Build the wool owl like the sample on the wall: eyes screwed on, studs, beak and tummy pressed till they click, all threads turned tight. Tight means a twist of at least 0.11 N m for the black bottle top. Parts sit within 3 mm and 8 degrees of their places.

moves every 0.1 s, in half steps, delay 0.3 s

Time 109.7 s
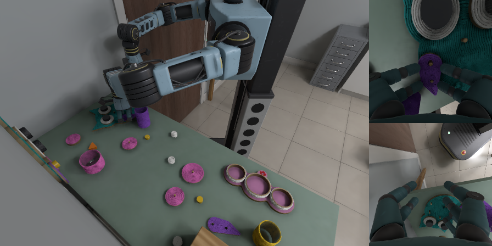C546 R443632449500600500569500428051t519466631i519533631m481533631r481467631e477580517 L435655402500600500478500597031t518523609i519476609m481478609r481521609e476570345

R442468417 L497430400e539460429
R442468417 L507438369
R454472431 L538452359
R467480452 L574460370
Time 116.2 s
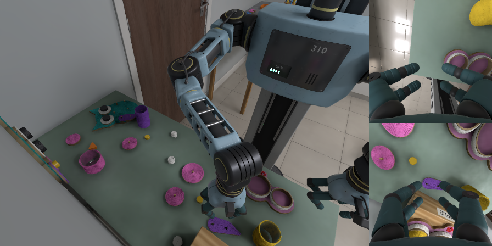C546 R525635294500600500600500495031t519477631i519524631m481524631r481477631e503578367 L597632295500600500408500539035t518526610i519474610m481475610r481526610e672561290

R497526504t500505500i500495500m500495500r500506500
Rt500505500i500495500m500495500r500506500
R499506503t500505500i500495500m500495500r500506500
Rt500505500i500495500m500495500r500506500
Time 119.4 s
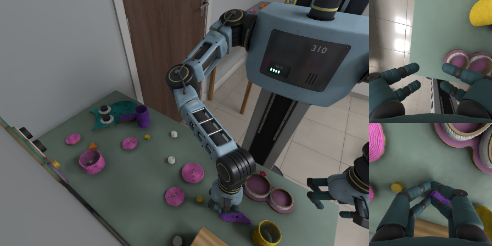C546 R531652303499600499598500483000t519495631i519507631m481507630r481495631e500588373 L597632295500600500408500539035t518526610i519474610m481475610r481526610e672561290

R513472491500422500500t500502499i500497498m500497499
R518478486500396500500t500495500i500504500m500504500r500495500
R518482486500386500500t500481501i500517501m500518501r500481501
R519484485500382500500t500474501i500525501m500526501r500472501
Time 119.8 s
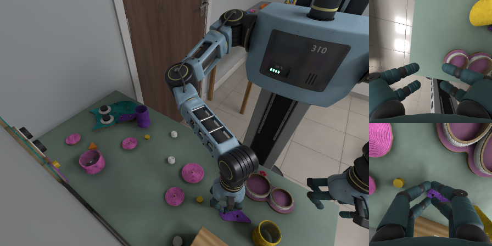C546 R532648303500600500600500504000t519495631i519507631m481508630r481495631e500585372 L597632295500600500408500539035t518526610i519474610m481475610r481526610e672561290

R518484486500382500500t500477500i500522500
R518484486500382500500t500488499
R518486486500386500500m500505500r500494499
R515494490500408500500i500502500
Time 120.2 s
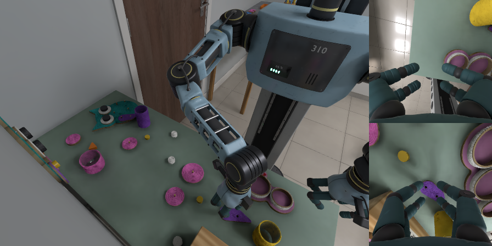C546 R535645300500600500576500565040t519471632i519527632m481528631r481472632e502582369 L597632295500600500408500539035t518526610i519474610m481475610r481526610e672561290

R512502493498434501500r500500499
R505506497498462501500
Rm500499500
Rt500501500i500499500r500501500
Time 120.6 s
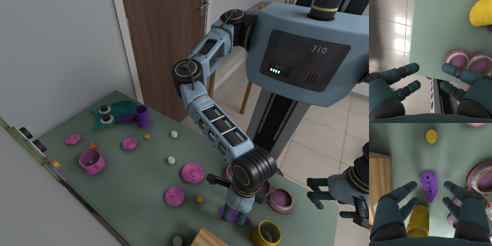C546 R538644297500600501530500595050t519467631i519533631m481533631r481467631e505580366 L597632295500600500408500539035t518526610i519474610m481475610r481526610e672561290

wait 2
Rt500499501i500501501m500501501r500499501
Rt500490502i500509502m500509502r500490502
Rt500478502i500522502m500521502r500478502
Rt500472500i500529500m500529500r500471500
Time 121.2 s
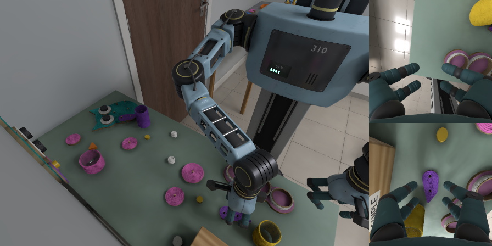C546 R538644297499600500522500598049t519468631i519533631m481533631r481467631e505580366 L597632295500600500408500539035t518526610i519474610m481475610r481526610e672561290

Rt500476498i500526498m500526498r500474498
hold
hold
hold
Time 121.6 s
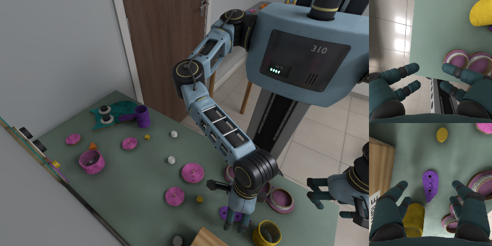C546 R538644297499600500522500598102t519440633i519558633m481558633r481442633e505580366 L597632295500600500408500539035t518526610i519474610m481475610r481526610e672561290

Rr500499500
Rt500512500i500489500m500489500r500512500
hold
Rt500511500i500489500m500489500r500511500
R499500503t500510499i500490499m500490499r500510499
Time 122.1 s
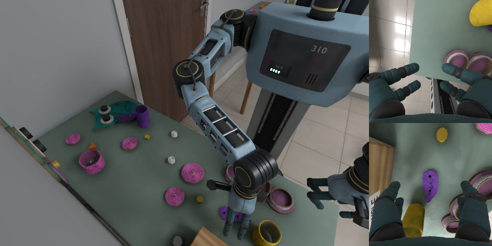C546 R538644297499600500522500598112t519435631i519566631m481566631r481434631e505580366 L597632295500600500408500539035t518526610i519474610m481475610r481526610e672561290

R499502503t500511497i500490499m500490499r500511499
R499504503t500511493i500490498m500490498r500511496
R500506504t500515485i500489490m500489490r500512488
Rt500515485i500486485m500486485r500517483
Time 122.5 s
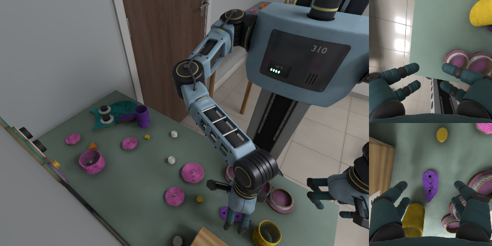C546 R538645297499600500522500598081t519453631i519550631m481550631r481451631e505580366 L597632295500600500408500539035t518526610i519474610m481475610r481526610e672561290

R499504503t499505493i500485484m500485484
R499504503t500505495i500495493m500495493r500505494
R499506503i500495494m500495494r500503496
R499506503t500503498i500500501m500500501r500501500
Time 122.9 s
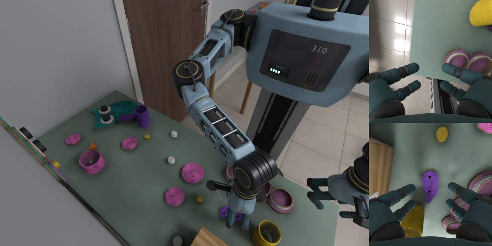C546 R538646297499600500522500598049t518469616i519534619m481534619r481468617e505580366 L597632295500600500408500539035t518526610i519474610m481475610r481526610e672561290

Rt500501499i500497497m500497497r500502498
R501504502t500502499i500497499m500497499r500503499
Rt500499500i500500499m500500499r500499500
R499504503t500500499i500499498m500499498r500500498
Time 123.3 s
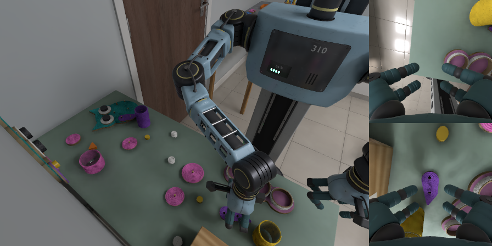C546 R538647297499600500522500598043t519471614i519531616m481531616r481471615e505581366 L597632295500600500408500539035t518526610i519474610m481475610r481526610e672561290

R499502503r500500499
hold
hold
hold
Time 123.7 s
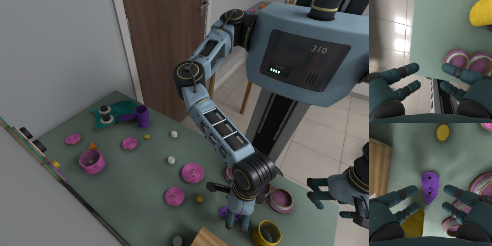C546 R538647297499600500522500598041t519472613i519529613m481529613r481471613e506581366 L597632295500600500408500539035t518526610i519474610m481475610r481526610e672561290

R502510504499498498500
R502522504499496498500
R500534504
R500540504500496500500
R499538503
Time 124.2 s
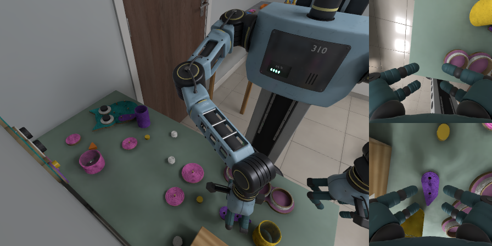C546 R538648297500600500522500598040t519472613i519528613m481528613r481471613e506581366 L597632295500600500408500539035t518526610i519474610m481475610r481526610e672561290

R499534503
R499526503
R501518502t500503497i500497497m500497497r500503497
hold
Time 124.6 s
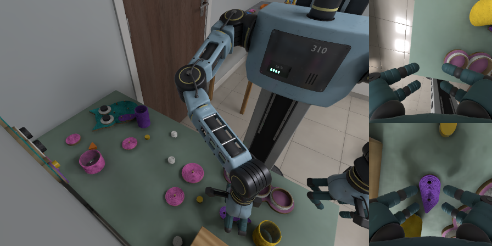C546 R538656297500600500519500598040t519472613i519528613m481528613r481471613e507585366 L597632295500600500408500539035t518526610i519474610m481475610r481526610e672561290

hold
R499500503t500504499i500497498m500497498r500503498
Rt500504499i500496499m500496499r500503499
Rt500504499i500496499m500496499r500504499
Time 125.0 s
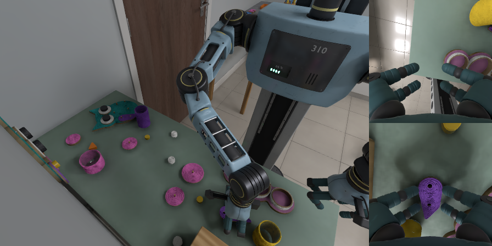C546 R538658297500600500519500598034t519475610i519526610m481525610r481474610e508586366 L597632295500600500408500539035t518526610i519474610m481475610r481526610e672561290

Rt500499500i500501500m500495500r500504499
Rm500495500r500505500
Rm500495500r500505500
Rm500495500r500505500
Rt500501500i500499500m500499500r500501500
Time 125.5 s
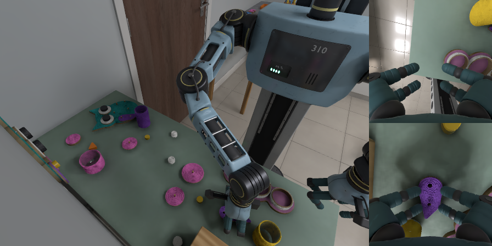C546 R538658297500600500520500598030t519477609i519524609m481521609r481478609e508586366 L597632295500600500408500539035t518526610i519474610m481475610r481526610e672561290

Rt500503499i500496499m500497498r500503498
Rt500503498i500495498m500496497r500504497
Rt500503498m500495497r500505497
R499500503
R500488504m500495498r500505498
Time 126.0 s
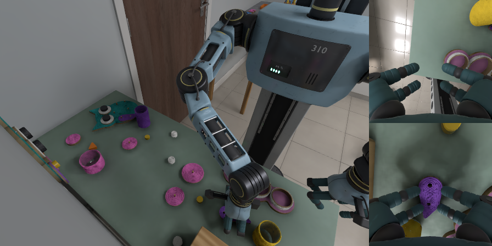C546 R538658297500600500520500598030t519477609i519523609m481520609r481480609e508586366 L597632295500600500408500539035t518526610i519474610m481475610r481526610e672561290

R498470505
R490438515500498500500
R475414529500494500500
R450402556500490500500
R427404580500484500500
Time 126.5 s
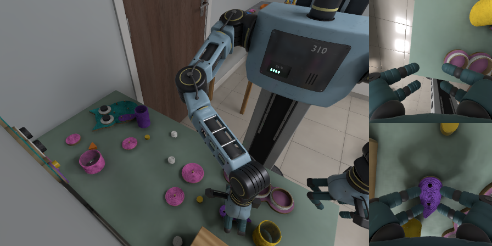C546 R538655298500600500519500598028t519478608i519523609m481520609r481480609e507585366 L597632295500600500408500539035t518526610i519474610m481475610r481526610e672561290

R407418602502482499500
R394436615502478499500
R389452623503478501500
R388464625503476501500
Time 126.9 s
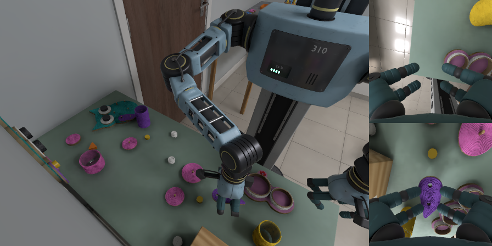C546 R528638309500600499512501599028t519478608i519523609m481520609r481480609e492577377 L597632295500600500408500539035t518526610i519474610m481475610r481526610e672561290

R387474628503476501500
R387482628502476499500
R385488629502476499500
R385492629503476501500
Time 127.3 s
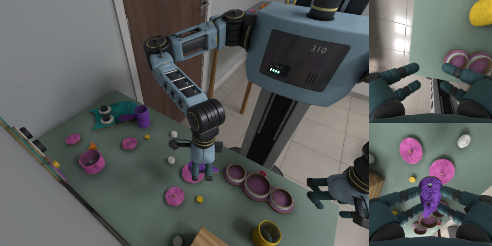C546 R509631329500600499499501600028t519478608i519523609m481520609r481480609e479573400 L597632295500600500408500539035t518526610i519474610m481475610r481526610e672561290

R384494627503476501500
R384496627503478501500
R384498627503478501500
R385500629503476501500
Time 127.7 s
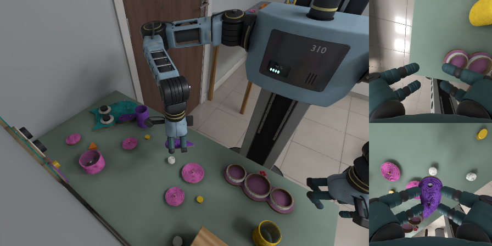C546 R492630347500600499487501599028t519478608i519523609m481520609r481480609e476570419 L597632295500600500408500539035t518526610i519474610m481475610r481526610e672561290

R385500629503476501500
R387500628503476501500
R386498626501478502500
R386500626501476502500
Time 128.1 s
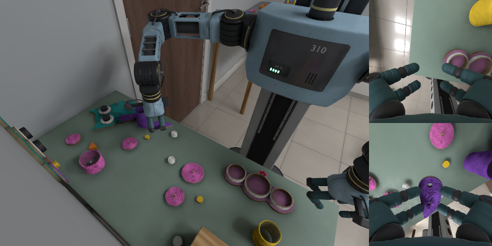C546 R471630370501600499472501596028t519478608i519523609m481520609r481480609e480566446 L597632295500600500408500539035t518526610i519474610m481475610r481526610e672561290

R386500626501476502500
R386500626501476502500
R388504625501478502500
R388508625501478502500
